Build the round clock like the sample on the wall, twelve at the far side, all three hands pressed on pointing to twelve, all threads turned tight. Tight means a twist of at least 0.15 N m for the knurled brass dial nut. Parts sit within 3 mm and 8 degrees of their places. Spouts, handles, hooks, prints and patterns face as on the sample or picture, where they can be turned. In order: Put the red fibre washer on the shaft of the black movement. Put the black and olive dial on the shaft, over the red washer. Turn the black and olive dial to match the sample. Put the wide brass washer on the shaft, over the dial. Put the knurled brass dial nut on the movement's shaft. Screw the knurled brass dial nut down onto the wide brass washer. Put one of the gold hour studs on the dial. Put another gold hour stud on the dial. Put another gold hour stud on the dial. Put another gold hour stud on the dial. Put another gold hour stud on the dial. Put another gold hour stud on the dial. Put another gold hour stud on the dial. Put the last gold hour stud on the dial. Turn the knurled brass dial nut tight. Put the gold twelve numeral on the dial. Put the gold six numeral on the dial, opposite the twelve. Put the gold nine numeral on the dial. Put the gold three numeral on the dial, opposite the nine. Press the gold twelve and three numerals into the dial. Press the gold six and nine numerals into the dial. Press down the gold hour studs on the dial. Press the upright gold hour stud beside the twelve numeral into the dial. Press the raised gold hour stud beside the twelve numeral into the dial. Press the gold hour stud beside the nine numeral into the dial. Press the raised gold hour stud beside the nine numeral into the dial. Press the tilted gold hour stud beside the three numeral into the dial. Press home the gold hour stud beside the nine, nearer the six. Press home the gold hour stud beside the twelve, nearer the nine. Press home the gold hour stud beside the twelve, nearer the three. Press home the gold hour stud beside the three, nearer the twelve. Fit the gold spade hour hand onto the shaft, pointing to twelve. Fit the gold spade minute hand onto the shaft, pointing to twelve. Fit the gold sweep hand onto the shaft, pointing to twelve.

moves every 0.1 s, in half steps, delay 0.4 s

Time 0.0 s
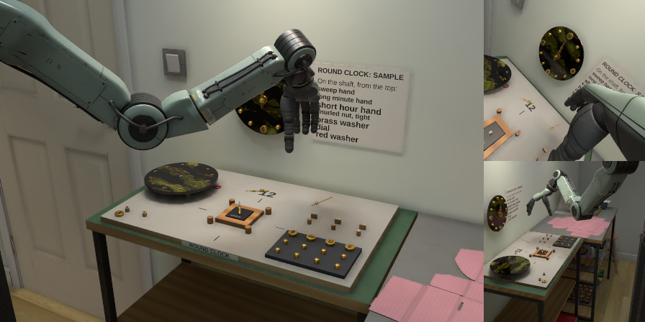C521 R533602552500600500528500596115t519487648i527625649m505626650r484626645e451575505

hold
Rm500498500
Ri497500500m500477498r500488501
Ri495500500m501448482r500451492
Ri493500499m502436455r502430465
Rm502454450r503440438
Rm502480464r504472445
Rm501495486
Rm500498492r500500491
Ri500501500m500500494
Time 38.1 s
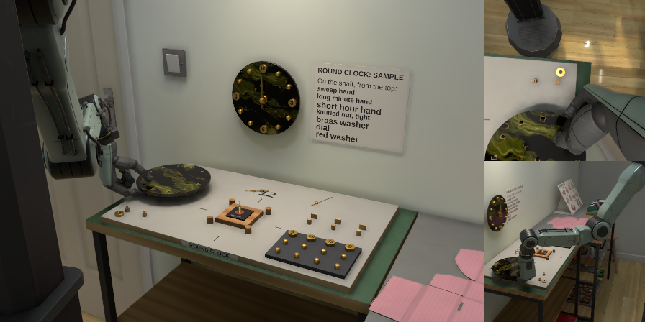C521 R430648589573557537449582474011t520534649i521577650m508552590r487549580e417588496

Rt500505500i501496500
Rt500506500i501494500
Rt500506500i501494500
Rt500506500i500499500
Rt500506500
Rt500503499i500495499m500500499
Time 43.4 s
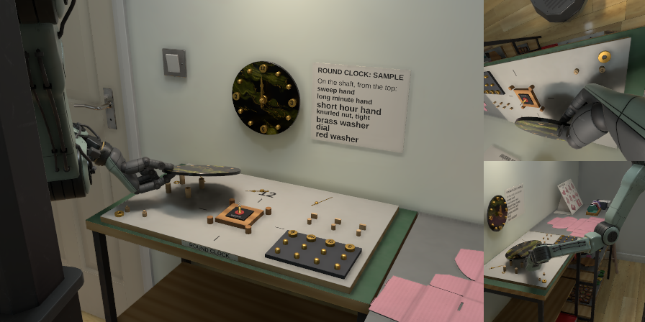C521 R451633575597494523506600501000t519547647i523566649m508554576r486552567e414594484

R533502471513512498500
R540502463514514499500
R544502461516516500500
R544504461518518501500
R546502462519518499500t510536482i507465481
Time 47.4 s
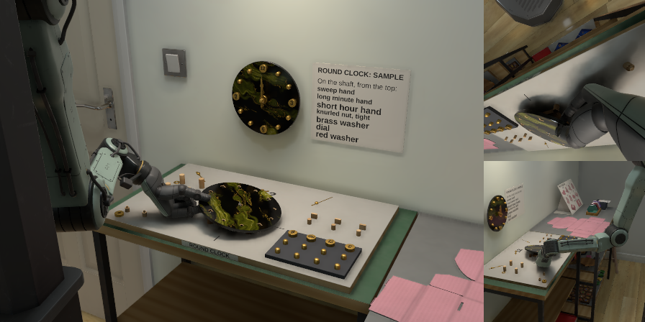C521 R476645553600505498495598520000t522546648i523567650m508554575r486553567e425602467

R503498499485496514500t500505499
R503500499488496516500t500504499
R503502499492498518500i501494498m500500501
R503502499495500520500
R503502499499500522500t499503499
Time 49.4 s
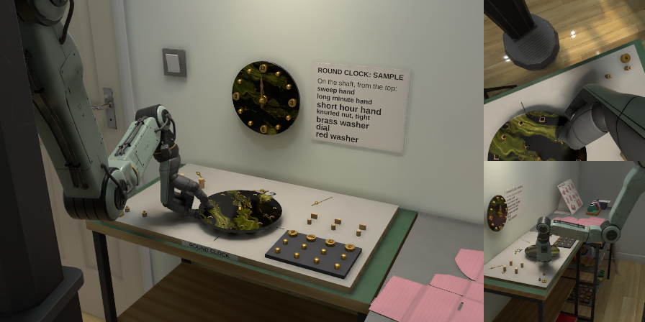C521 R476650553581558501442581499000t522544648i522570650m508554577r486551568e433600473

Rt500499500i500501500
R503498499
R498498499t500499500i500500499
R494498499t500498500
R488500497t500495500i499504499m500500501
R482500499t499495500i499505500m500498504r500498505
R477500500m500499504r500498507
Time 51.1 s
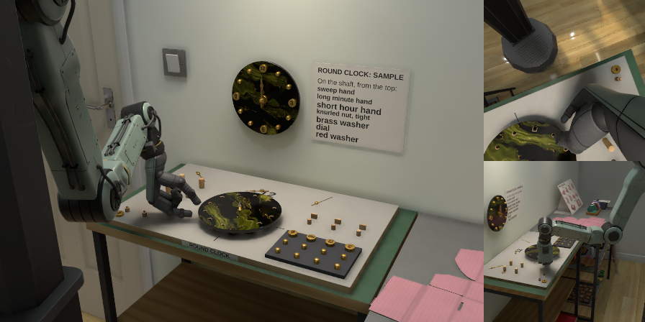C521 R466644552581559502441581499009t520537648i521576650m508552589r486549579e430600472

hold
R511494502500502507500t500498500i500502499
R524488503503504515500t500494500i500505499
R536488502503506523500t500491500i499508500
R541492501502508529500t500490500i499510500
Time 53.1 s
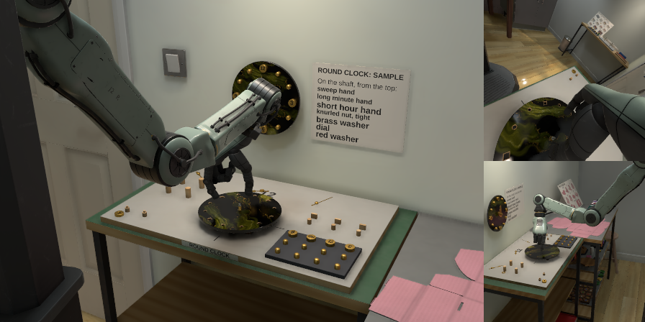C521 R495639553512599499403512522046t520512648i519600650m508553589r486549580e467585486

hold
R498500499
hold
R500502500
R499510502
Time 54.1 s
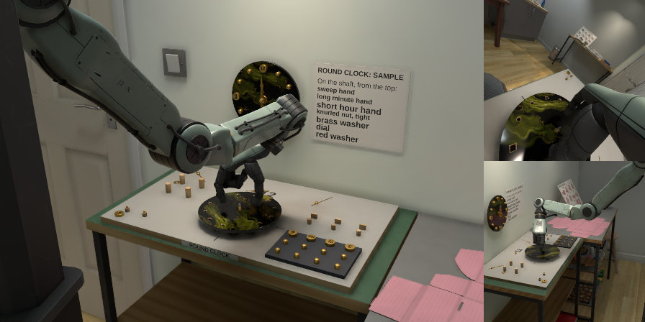C521 R498645553500600500403500524046t520512648i519600650m508553589r486549580e472581488

R500508500500516500500
R500508500500530500500
R500508500500548500500
R499508497500562500500
R499508497500568500500
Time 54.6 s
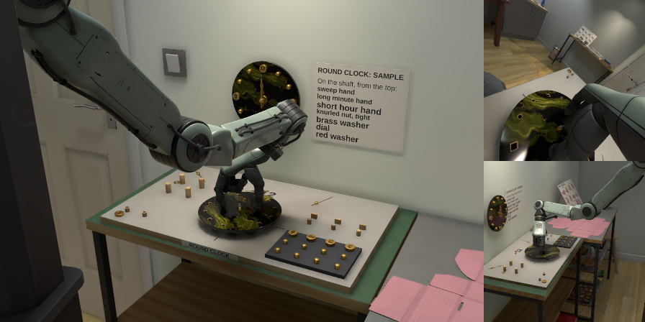C521 R498647554500600500404500527046t520512648i519600650m508553589r486549580e472582487

R499508497500570500500
R499508497500570500500i500501501
R500508500500570500500t500500501
R500508500500572500500
R499508497499572497500
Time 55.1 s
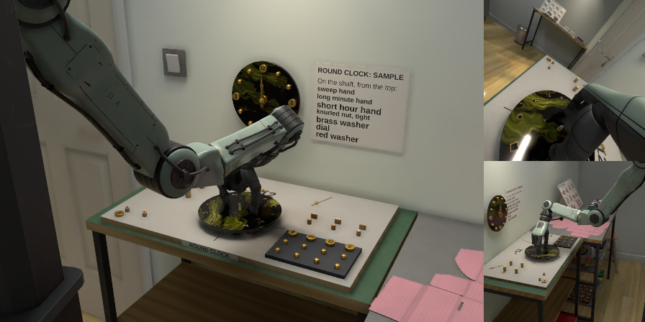C521 R499647554500600500429500571046t519512648i519600650m508553589r486549580e462593474

R498510499499570497500t500501500
R498510499500568500500t501507499i501495499m500500499r500500498
R498510499500566500500t501515499i501487499m500500496r500500496
R498508499500566500500t502520498i502481498
R498508499498562499500t501512499i501488499m500500496r500500496
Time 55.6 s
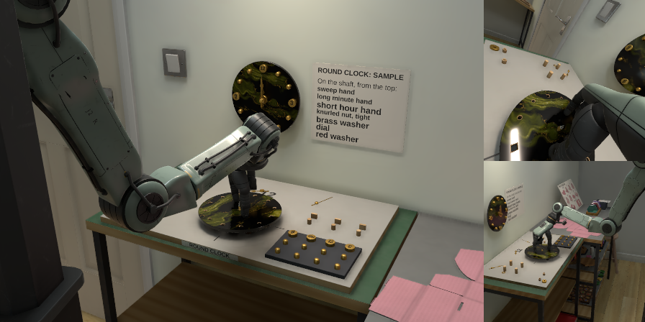C521 R499647554500600500488500599045t519512649i519600651m508553589r486549580e448601461

R499508497498560499500t500501500i500499500m500500496r500500497
R499508497498560499500t499493501i499507501m500500496r500500497
R498508499500560500500t499490501i499509501m500500496r500501497
R498508499500560500500t500490501i499510501m500500496r500501497
R499508497498562499500t500492500i499508500m500500499
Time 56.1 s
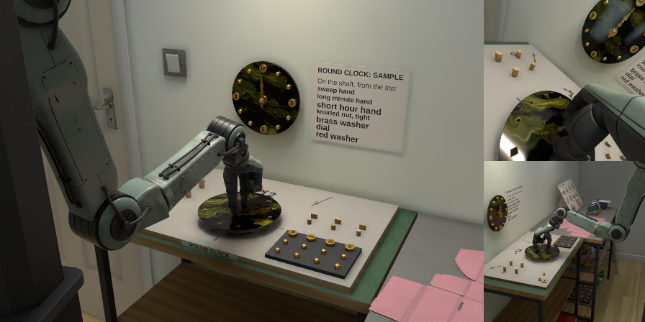C521 R499647554500600500546500589023t520527648i521585649m508553584r486549575e439604456

R498508499498562499500t500493500i499507500m500500502r500500501
R498508499498550499500m500500504r500500503
R498508499498534499500t500495500i500504500m500500504r500499504
R501508498497520501500m500500504
Ri500503500r500500503
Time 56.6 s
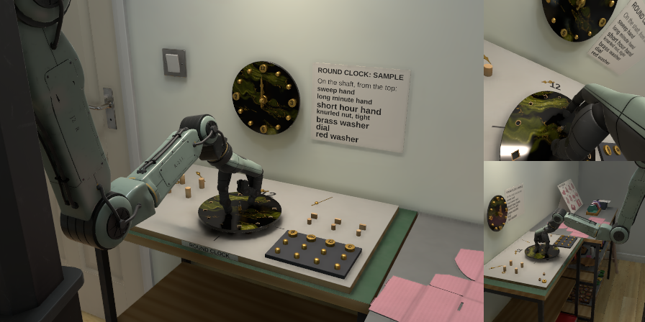C521 R499647553500600501590500544037t519518648i520595650m508553580r486550571e437603459

Rm500500502r500500502
Rm500500502
Ri500503501r500500501
R498508499500506500500
R498508499500514500500r500500501
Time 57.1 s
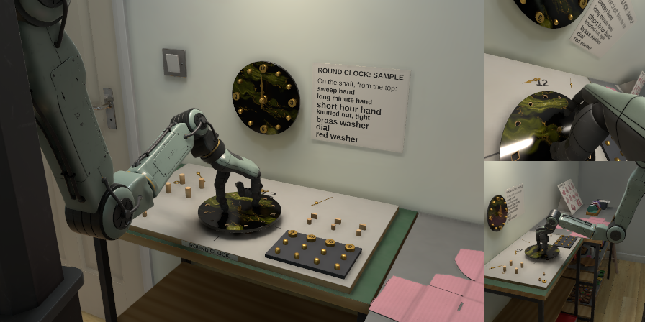C521 R499647553500600500596500529040t519516648i520596649m508553585r486549576e437603462

R498508499499516502500m500500501
R498508499497514501500
hold
hold
hold
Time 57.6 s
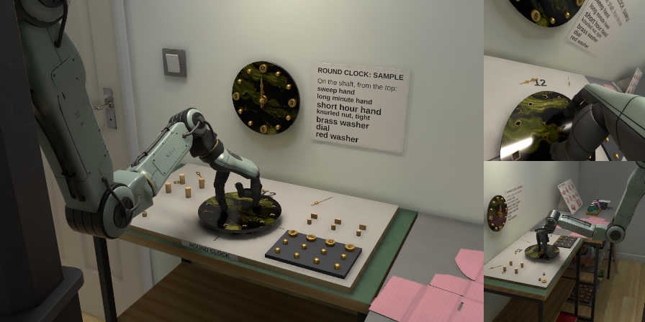C521 R499647554500600501598500522042t519514648i520598650m508553587r486549578e437602463

R501508498499502502500
R501508498499504502500
R501508498499504502500
R501508498499504502500
hold
hold
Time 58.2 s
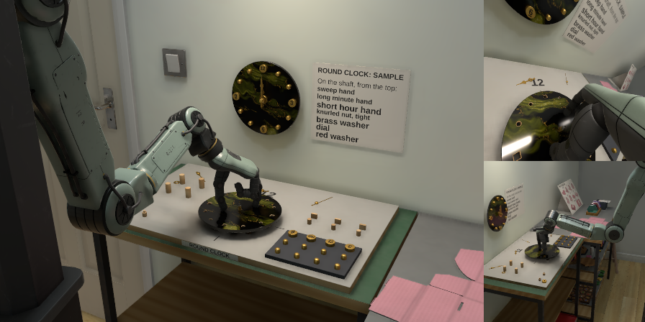C521 R499647554501600500598499517042t519514648i520598650m508553588r486549578e438602465

R499504497
R502496497
R501486498
R500472500t500498500i500502499m500500502r500500502
R500464500
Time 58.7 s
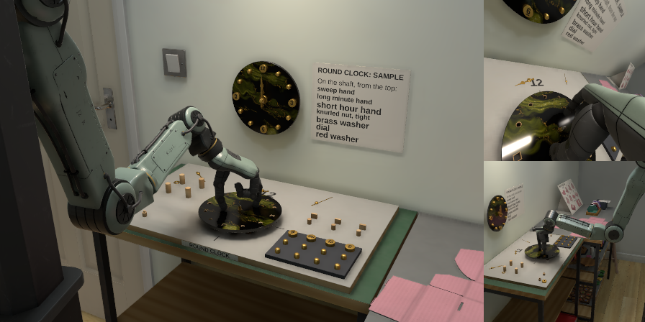C521 R499647553500600500599500516043t519513648i520599650m508553588r486549578e438602465

R500462500i500501500
R500476500
hold
hold
hold
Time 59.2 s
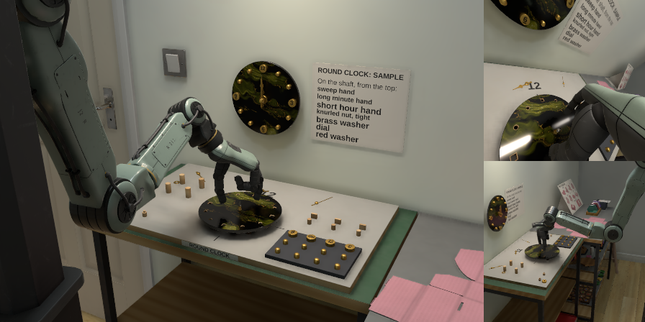C521 R499639553500600500599500516046t519512648i520601650m508553590r486549579e438601466

Rt500497501i500504500
Rt500490502i500512501
Rt500482500i500519499
Rt500480498i500519498
Rt500486498
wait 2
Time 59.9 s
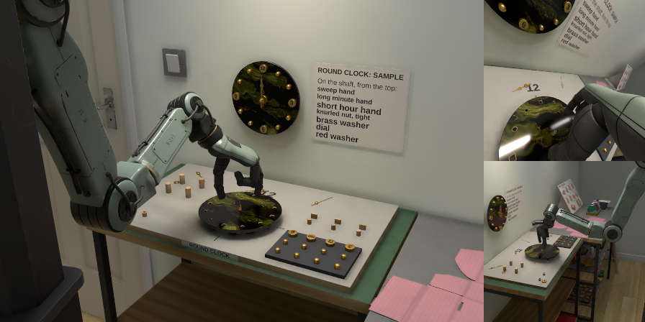C521 R499639553500600500599500516057t519505650i519610651m508553590r486549580e438601467

hold
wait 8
R493500508500492500500t500506501i500494501
R484500519499484497500t500509501i500490501
R477500528499476497500t500511501i500488501
R471502534498468499500t500511500i500490500
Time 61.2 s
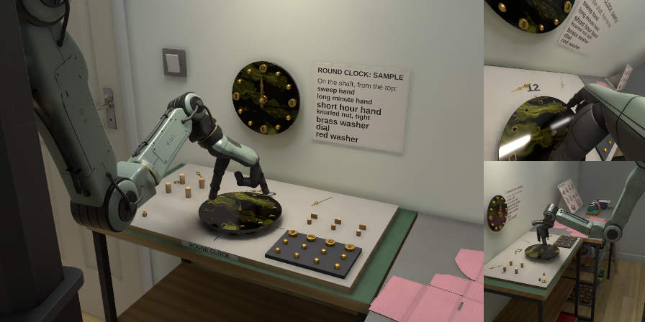C521 R499639553500600500599500516082t519487648i519625648m508553590r486549580e438601467

R468502539497466498500t500511500i500490500
R467502541498466496500t500511500i500490500
R470500540499464497500t500509497i500489494
R468500539498464499500t501510490i501489488
R468500539498464499500t502510484i502490483
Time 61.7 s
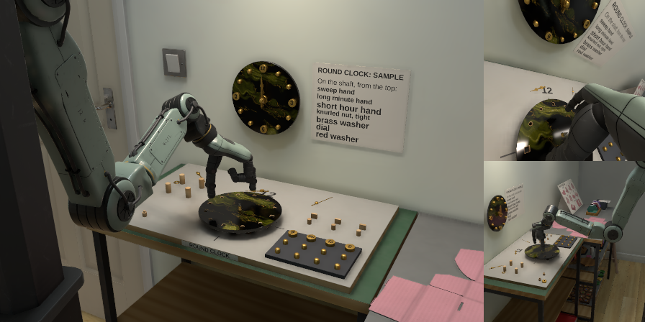C521 R491639562503600498591499542055t519505649i520607650m508553590r486549580e437601467

R467502541499464497500t502509483i502492487
R467502541499464497500t501506489i502492493
R466502538498464499500t500507495i501491498
R468502539498466499500t501508499i501494500
R468502539498466499500t500502501i500499500
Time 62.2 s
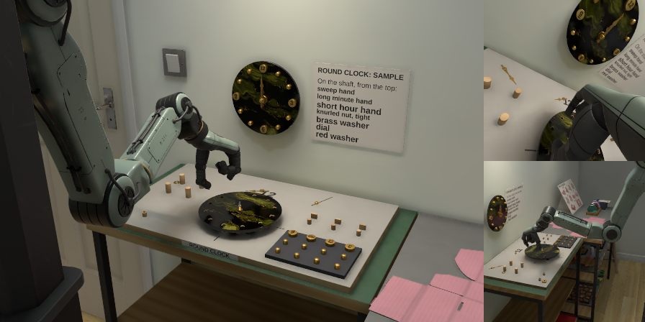C521 R484639572506600497574498568032t522520634i522590633m508553590r486549580e437601470

R467500541499464497500t500500499i500498499m500500498r500500498
R466500543501464498500t500496500i500499500m499500500r500499500
R463502543501464498500t500501500i500498500
R462502545501464498500t500504500m500500501r500500501
R462502545502466497500t500505500
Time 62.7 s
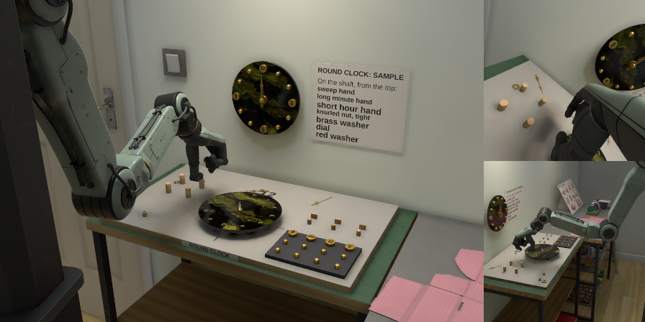C521 R475640583509600497546498589021t522527629i523582631m508553589r486549579e437599475

R463502543502466497500t500501499i500499499
R463500543501464498500t501502499i501497499m500500498r500500498
R463502543501464498500t500502500i500501500m500500501r501500500
R463502543502464497500t500501500i500499500m499500500
R463502543501464498500t500501500i500501500m500500501r500500501
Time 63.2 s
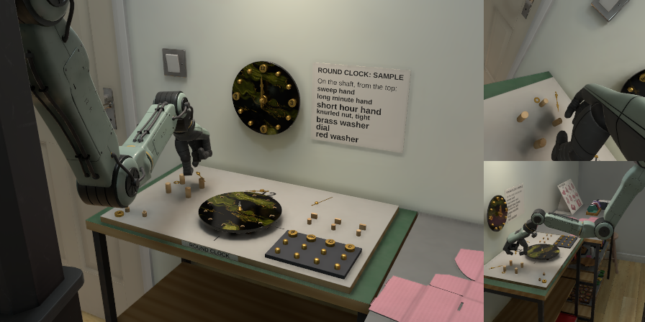C521 R464640596513599501514497599018t522530629i523581630m508553589r486549579e438596482

R465508544501466498500
R468516539501466498500i500501500
R478528526501470498500
R488534512503474499500
R496530502503482499500
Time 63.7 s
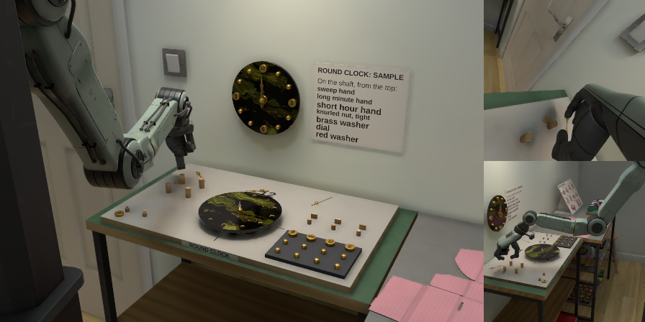C521 R453642609515599506477497597015t522532628i523580630m508553589r487548579e439590492

R500518500503490499500
R501510498500494500500
hold
hold
R502500501501508503500t500498500i499502500
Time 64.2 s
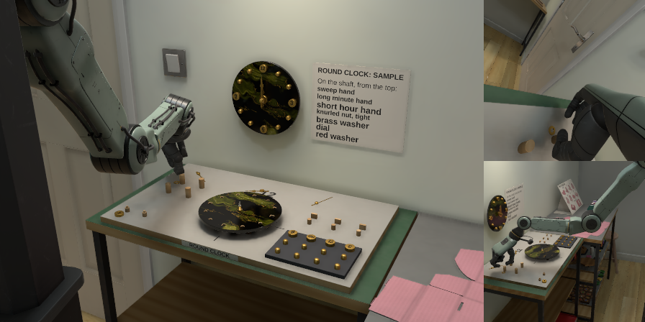C521 R451649612515598510459497591015t522532628i523581630m508553589r486548579e440586497

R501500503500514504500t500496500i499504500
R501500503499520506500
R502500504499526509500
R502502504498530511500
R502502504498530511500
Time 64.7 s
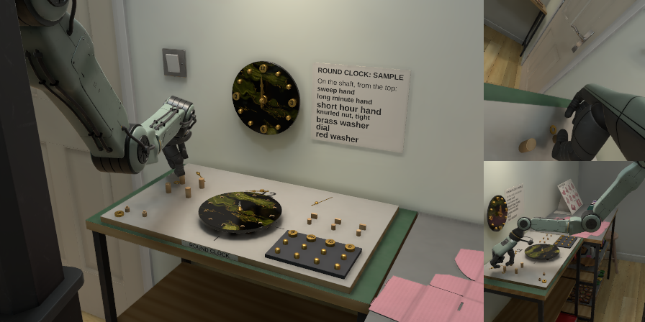C521 R451649612513599509465496594019t522530628i523583630m508553589r486548579e440586497

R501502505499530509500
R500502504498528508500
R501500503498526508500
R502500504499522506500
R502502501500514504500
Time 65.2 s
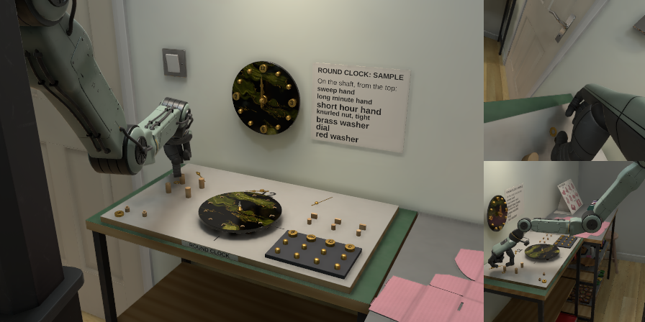C521 R451650613506600505490495599021t522528628i522584630m508553589r486548579e439587497

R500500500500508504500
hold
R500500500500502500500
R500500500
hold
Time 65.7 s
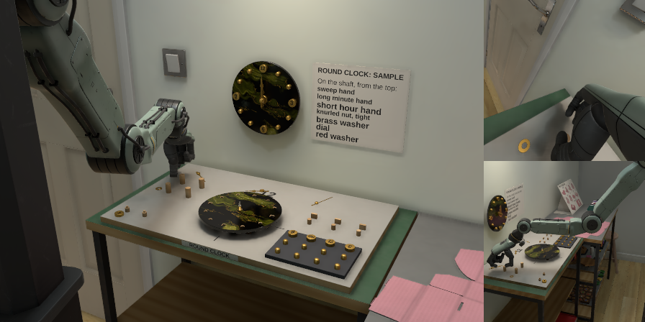C521 R451650614500600503508497600021t522528628i522584630m508553589r486548579e438587497

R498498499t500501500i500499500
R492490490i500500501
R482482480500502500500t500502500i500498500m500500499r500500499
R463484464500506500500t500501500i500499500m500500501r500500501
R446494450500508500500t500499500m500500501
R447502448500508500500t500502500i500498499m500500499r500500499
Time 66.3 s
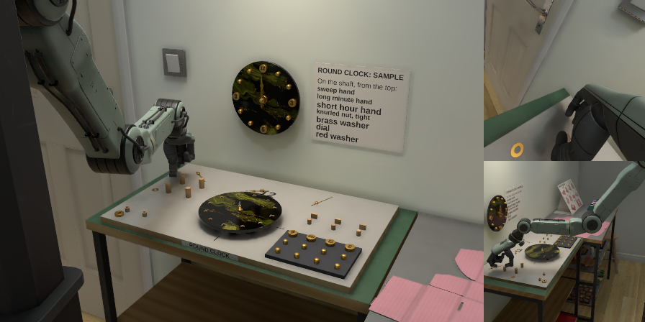C521 R451650614500600503509497600021t522529628i523584630m508553589r486548579e437587496

R455506455498506499500t500500501i500499500m500500499r501500500
R472510472t500500501r501500500
R488514488t500502499i500497499m500500499r500500499
R495510497499500502500t500501500i500500501m500500501r499500500
R498506499t500502499i500498499m499500500
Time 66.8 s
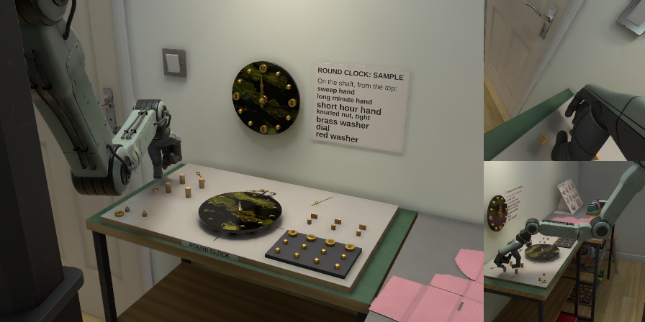C521 R440647602501600504515496599018t522530628i523582630m508553589r486549579e431596483

Rt500500501i500500501m500500501r500500501
Rt500501500i500498500
R500500500i500500501
R500508500
R500518500i500501500
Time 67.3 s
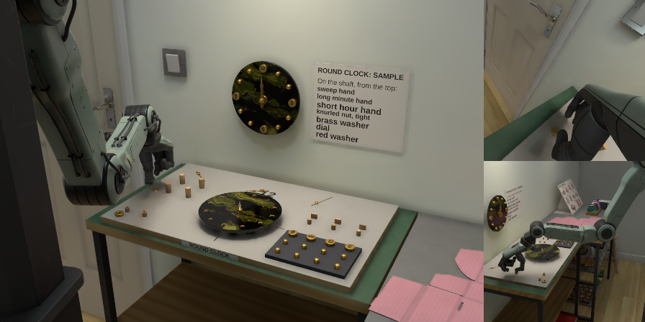C521 R437650600500600503516497599016t522532628i523581630m508553589r486548579e430596482

R500528500
R500532500
R500528500
R500524500
R500516500
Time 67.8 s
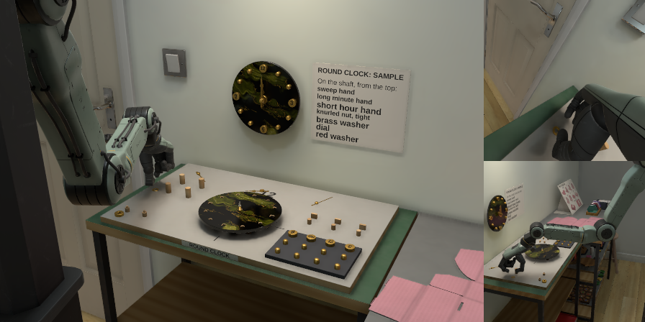C521 R437653600500600503516497599015t522533628i523581631m508553589r487548580e430596482

R500508500
R501504498
hold
Rt500499500
hold
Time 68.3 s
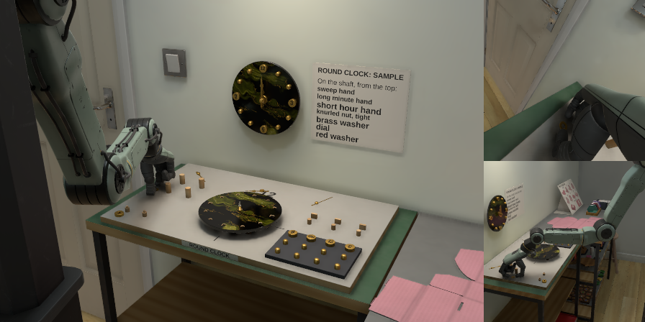C521 R437658600500600503516497599015t522532628i523581630m508553589r487548580e430596482

Rt500501500i500498500
Rt499504501i500495501
hold
Rt500504500i501495500
Ri501494500
hold
Rt500502500i500495500
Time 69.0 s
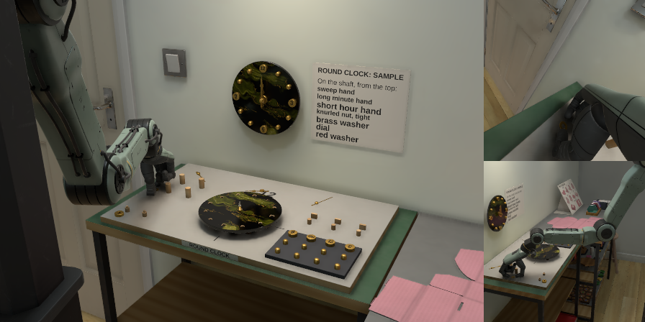C521 R437658600500600503516497599011t522535629i523578631m508553589r487548580e430596482

Rt500502500i500495500
Rt500503500i501495500
Rt500503500i501495500
Rt500500499i500498499
Rt500502498i500496498m500500496r500500497
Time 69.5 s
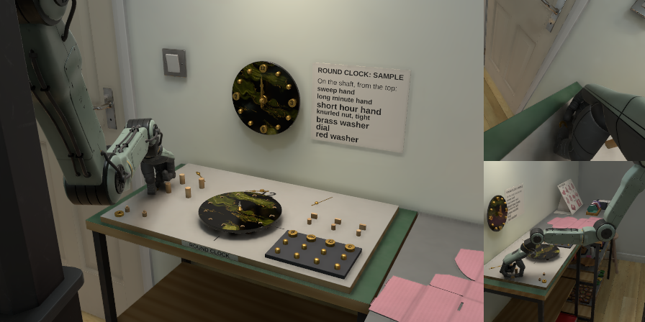C521 R437658600500600503516497599004t522538629i524571631m508553589r487548580e430596482

R497504498i500496497r500500496
R498500499t501505498i501495498m500500496
R499496497m500500496r500500497
R501488498i501496499m500500496r500500497
R500480500t500503499i500497499m500500496r500500497
R500476500m500500497r500501497
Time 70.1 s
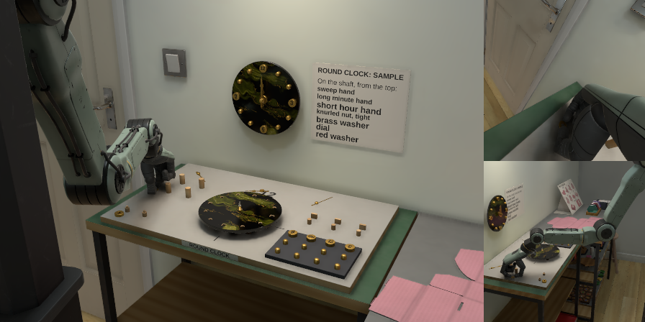C521 R437658600500600503516497599004t522538628i524570630m508553586r487549576e430596482

R500478500m500500499
R500486500m500500501r500501500
hold
hold
hold
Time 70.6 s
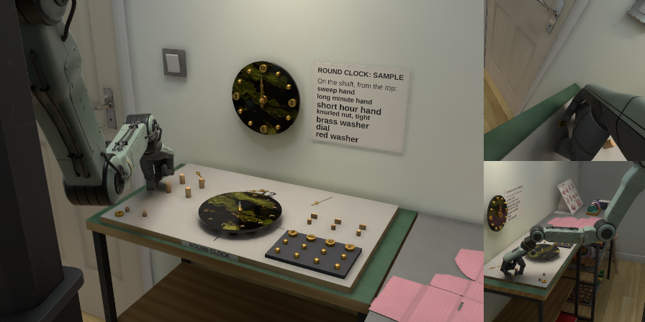C521 R437654599500600503516497599004t523538629i524570631m508553580r487549572e430596481

R500480500500498500500
R503458499500496500500
R519444488500492500500
R537446473500488500500
R558466457500488500500
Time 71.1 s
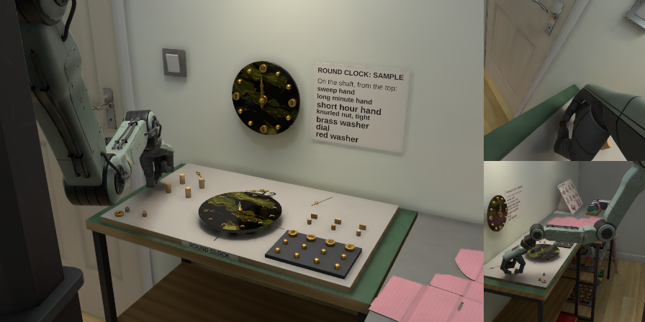C521 R437651599500600503515497599004t522538629i524570631m508553581r487550572e430596481

R573488447500486500500
R580500443499486502500t500503499i501496498
R579502444499486502500t500504499m500500499r500500499
R579502444498486499500i501495497m500501497r500501498
R579500444498486499500t500505498r500501497
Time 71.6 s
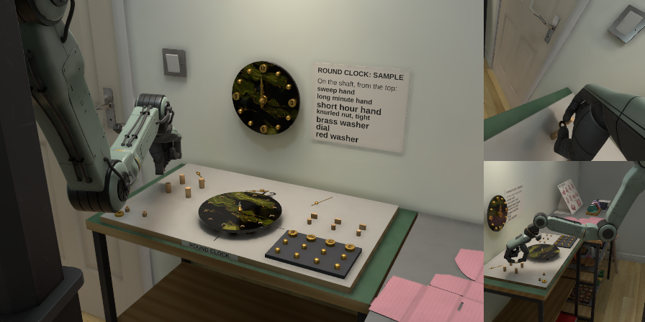C521 R448641591500600504505496600004t522538629i524570631m508553581r487550572e435599475

R577500443498486499500m500500497r500501497
R577500443498486499500m500500497
R578500446498486499500r500501498
R578502446499488502500
R579502444499488502500
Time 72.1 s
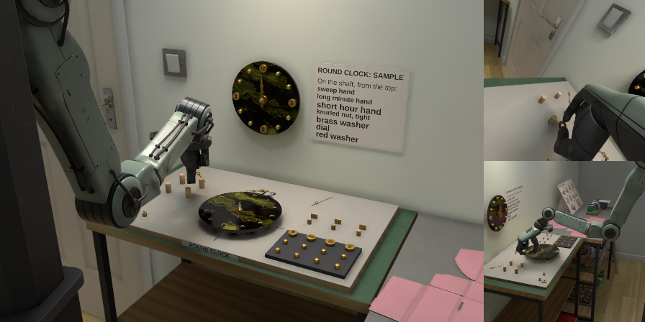C521 R470641575500600504491496600005t522538629i524570631m508554578r487551569e441601468

R576500445498486499500
R568502452498488499500
R553506461498490499500
R532514477498494499500i501496498
R513516489498496499500t501504498m500500501r500500501
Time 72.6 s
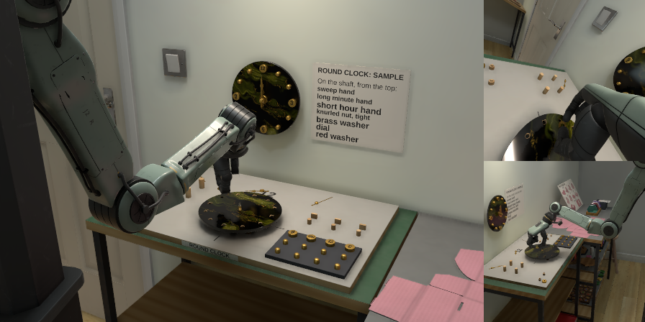C521 R492641560499600504478496597005t522538629i524570631m508554576r487552568e449600465

R504512498t500503499i500497499m500500502r500499502
Rm500500504r500498503
Rm500499504r500498503
Rr500499503
hold
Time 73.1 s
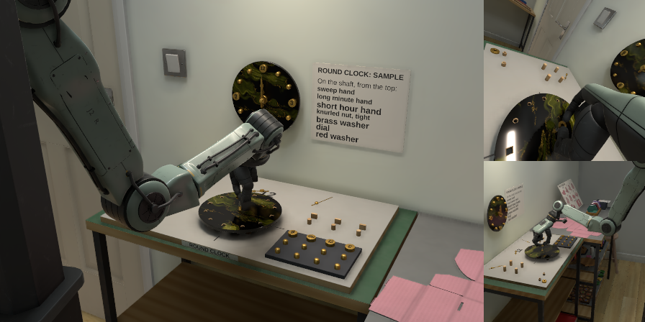C521 R500644554499600503472497596005t523538629i524570631m508553577r487552568e453599464

R500508500
R500516500
R500518500
R500516500
R500512500
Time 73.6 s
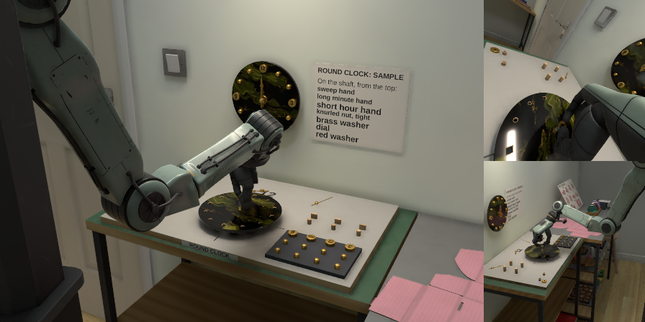C521 R500645554499600503472497596004t522538629i524570631m508552581r487550572e453599465

R499508502
R497506501
R497504501m500500501r500500501
R499502497
R502504497
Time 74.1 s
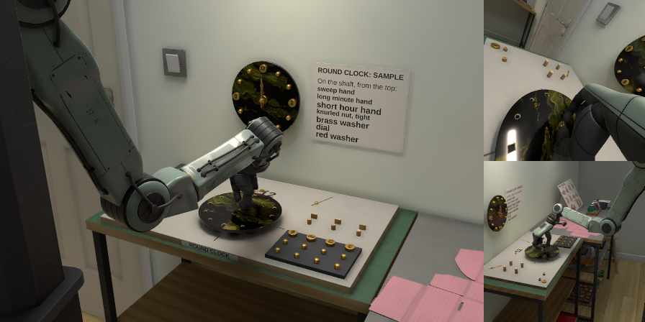C521 R500649555499600503472497596004t522538629i524570631m508552581r487550572e453599464

hold
R503502502
hold
R501502503
R497504501
